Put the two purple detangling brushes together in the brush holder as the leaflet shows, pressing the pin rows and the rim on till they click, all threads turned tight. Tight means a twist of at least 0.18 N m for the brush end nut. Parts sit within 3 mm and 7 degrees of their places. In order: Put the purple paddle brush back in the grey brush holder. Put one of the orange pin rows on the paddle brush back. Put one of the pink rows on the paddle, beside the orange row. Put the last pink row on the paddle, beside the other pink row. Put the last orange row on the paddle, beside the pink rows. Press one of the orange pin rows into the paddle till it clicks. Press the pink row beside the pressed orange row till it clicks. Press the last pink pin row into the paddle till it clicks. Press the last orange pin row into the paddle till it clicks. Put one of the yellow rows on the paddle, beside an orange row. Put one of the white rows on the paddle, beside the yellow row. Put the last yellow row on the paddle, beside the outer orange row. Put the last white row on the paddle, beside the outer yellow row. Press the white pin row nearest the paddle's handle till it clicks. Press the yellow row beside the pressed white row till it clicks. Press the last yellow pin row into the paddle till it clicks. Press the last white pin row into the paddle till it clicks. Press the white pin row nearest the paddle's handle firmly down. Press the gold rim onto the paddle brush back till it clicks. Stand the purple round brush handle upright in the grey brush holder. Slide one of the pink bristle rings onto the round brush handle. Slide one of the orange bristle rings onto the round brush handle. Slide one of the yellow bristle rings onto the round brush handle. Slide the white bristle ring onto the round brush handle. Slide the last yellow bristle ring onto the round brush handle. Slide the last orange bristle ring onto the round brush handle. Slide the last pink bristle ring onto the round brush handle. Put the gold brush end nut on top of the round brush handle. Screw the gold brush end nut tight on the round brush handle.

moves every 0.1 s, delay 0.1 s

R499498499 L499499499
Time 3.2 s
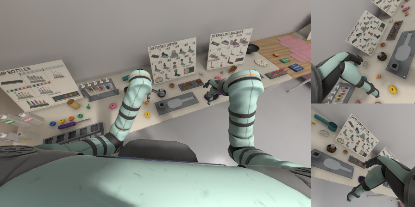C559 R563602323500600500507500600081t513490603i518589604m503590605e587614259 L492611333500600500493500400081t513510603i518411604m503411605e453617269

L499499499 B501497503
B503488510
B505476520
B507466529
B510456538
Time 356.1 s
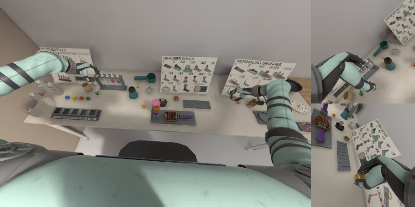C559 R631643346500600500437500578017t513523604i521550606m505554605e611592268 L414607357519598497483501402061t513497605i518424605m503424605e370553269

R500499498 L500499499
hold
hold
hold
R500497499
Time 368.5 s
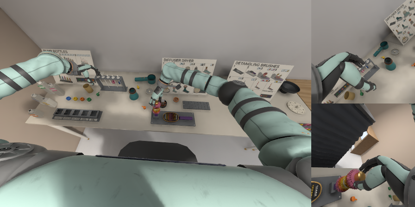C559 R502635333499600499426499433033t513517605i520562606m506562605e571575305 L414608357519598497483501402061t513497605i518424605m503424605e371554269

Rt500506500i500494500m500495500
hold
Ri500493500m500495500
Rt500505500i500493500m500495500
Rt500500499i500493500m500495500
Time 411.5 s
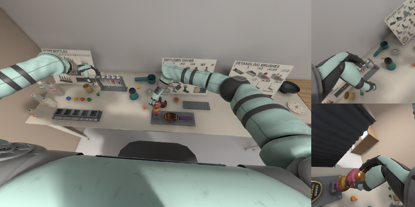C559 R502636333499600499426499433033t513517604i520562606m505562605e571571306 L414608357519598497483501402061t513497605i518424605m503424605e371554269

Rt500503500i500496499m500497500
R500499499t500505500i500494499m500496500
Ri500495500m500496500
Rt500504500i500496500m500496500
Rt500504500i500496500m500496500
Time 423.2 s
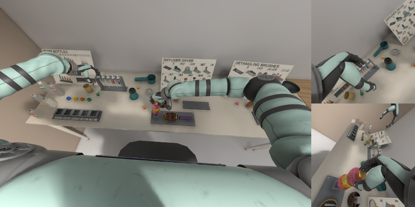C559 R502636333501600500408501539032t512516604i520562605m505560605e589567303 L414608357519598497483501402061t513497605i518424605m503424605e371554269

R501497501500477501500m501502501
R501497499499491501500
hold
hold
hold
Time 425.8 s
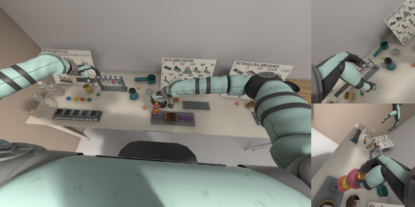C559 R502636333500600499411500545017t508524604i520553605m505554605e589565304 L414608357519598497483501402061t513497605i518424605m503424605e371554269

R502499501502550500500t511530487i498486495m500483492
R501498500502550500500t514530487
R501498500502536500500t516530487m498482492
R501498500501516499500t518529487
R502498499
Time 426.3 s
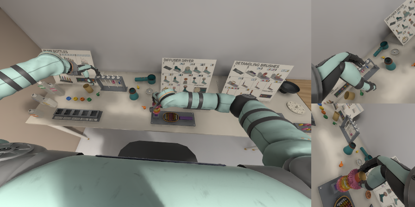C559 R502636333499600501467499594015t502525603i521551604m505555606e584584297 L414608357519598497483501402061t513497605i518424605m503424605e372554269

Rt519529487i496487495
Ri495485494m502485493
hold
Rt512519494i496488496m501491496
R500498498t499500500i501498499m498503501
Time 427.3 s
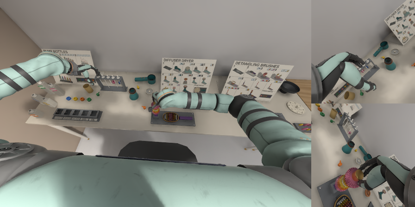C559 R502636333500600501468499595017t505524603i522555605m502553605e583585297 L414608357519598497483501402061t513497605i518424605m503424605e371554269

Rt505488501i499511500m501512500
Rt506489501i498511500m502511500
Rt505492501m503508500
Ri499503500
hold
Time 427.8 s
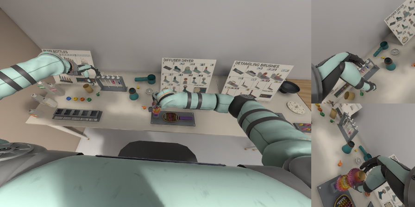C559 R502636333500600501468499595043t511512604i521567605m504567605e583585297 L414608357519598497483501402061t513497605i518424605m503424605e371554269

Rt501500500
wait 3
Rt501504500i500496500m500496500
Rt501505500i500495500m500495500
Ri500495500m500495500
Rt500504500i500495500m500495500
Rt500504500i500494500m500495500
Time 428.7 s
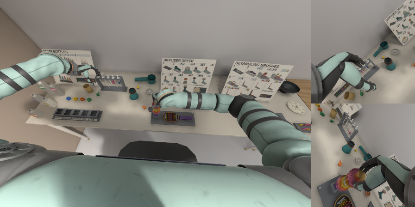C559 R502636333500600501468499595035t513516604i520563605m505563605e583585297 L414608357519598497483501402061t513497605i518424605m503424605e371554269

Ri500495500m500495500
Rt500503500i500494500m500495500
Rt500503500i500494500m500495500
Rt500503500i500494500m500495500
Rt500504500m500495500
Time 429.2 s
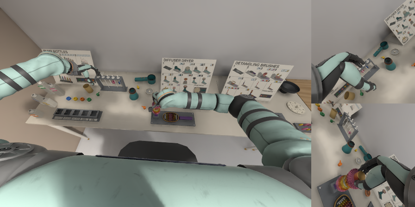C559 R502636333500600501468499595023t513520604i521555606m505555605e583585297 L414608357519598497483501402061t513497605i518424605m503424605e371554269

Rt500499500i499500500m500495500
Rt500503499i499497499m500499499
Rt501516496i498491497m500494497
Rt502526492i498487496m500491495
R501499499500506500500t502524493
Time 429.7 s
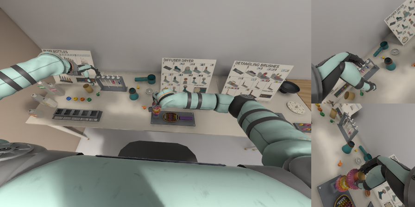C559 R502636333500600501468499595019t513521604i520553606m505552605e583585297 L414608357519598497483501402061t513497605i518424605m503424605e371554269

R501499499500522500500i498486496m499490496
R501499498500537500500e470523493
R500499498501544500500t505525491i497486495m499488495
R500498499501545500500t508527490i497485494m500487494
R500498499500545499500t512530487i497485493m499484492
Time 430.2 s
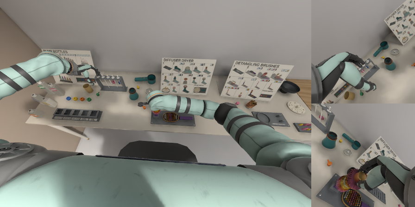C559 R502636333499600501524500597016t505523603i520550606m505553605e572594293 L414608357519598497483501402061t513497605i518424605m503424605e371554269

R501498498500539499500t516530488i497486494
R501498497501522499500t519530488m499483491e471512485
Rt519528488i495485493m501485492
hold
R500498499500501500500t516526488i495477490m499488495
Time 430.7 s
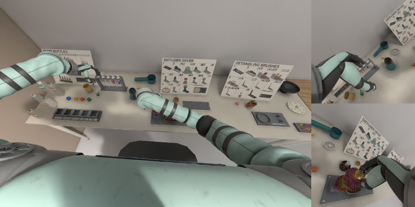C559 R502636333500600501563499578005t507530602i521553606m505543601e555604284 L414608357519598497483501402061t513497605i518424605m503424605e371554269

Rt513523490m500498501
Rt507511496i498487496m500500501
Rt500500499i500500499m499501500
Rt500499500i500501500m500503499
Rt501498500i499501500
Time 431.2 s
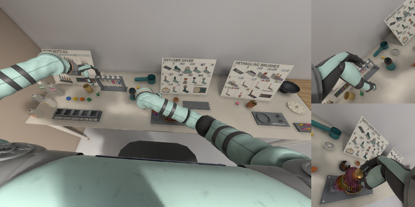C559 R502636334501600501564499577005t506529602i521555606m504540600e554604284 L414608357519598497483501402061t513497605i518424605m503424605e371554269

Rt501498500i499501500m500504500
Rt501497500i499502499m500504500
Rt503489501i499507498m499516503
Rt504484502i499512498m500523504
Rt504486502m500529504
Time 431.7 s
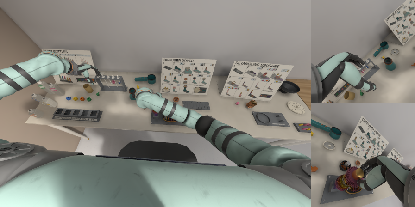C559 R502636333501600501564499577021t509523602i520562605m504551602e554604284 L414608357519598497483501402061t513497605i518424605m503424605e371554269

Ri500505500m501515502
Rt502496501i500500501m501504501
Ri500498501m501497501
hold
hold
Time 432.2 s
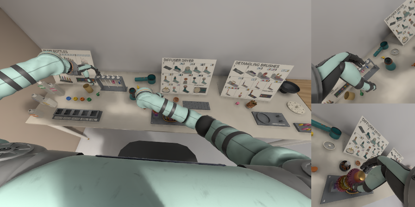C559 R502636333501600501564499577045t512511604i520568605m505569605e554604284 L414608357519598497483501402061t513497605i518424605m503424605e371554269

Rm500499500
R501496499500499500500
R501492498500496500500
R502487498500492500500
R503481499500488500500
R508479500500485500500
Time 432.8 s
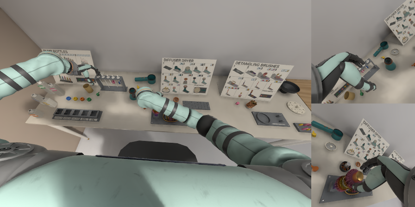C559 R502633333501600501558499581044t512511605i520568605m505568605e556604285 L414608357519598497483501402061t513497605i518424605m503424605e371554269

R516481500500483501500e532486514
R524486500500483500500e542483513
R531491501500483500500
R534493502500483500500
R535493502499482500500
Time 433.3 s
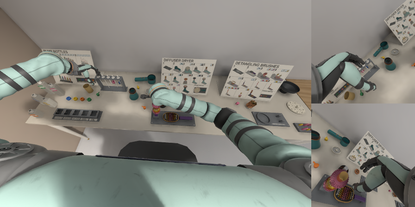C559 R512625334500600501531499595044t512511605i520568605m505568605e575597290 L414608357519598497483501402061t513497605i518424605m503424605e371554269

R536494502499482500500
R536494502500483500500
R534494501500484500500
R533494501499484500500
R528495501500487501500
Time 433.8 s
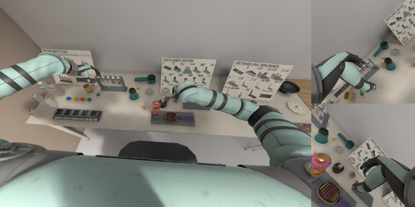C559 R530623335500600501497499600044t512511605i520568605m505568605e601586286 L414608357519598497483501402061t513497605i518424605m503424605e371554269

R520496501500491501500
R512497500500494500500
hold
hold
R500499499
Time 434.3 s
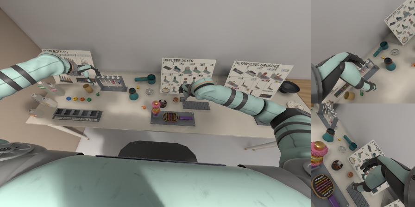C559 R539621336500600501481499598044t512511605i520568605m505568605e611580280 L414608357519598497483501402061t513497605i518424605m503424605e371554269

hold
hold
hold
hold
hold
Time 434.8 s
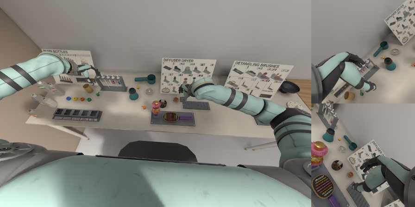C559 R539621336500600501482499598044t512511605i520568605m505568605e612580280 L414608357519598497483501402061t513497605i518424605m503424605e371554269

hold
hold
hold
hold
hold
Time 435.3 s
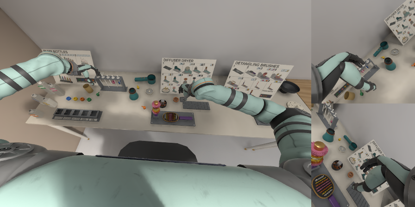C559 R539621336500600501482499598044t512511605i520568605m505568605e612580280 L414608357519598497483501402061t513497605i518424605m503424605e371554269

done
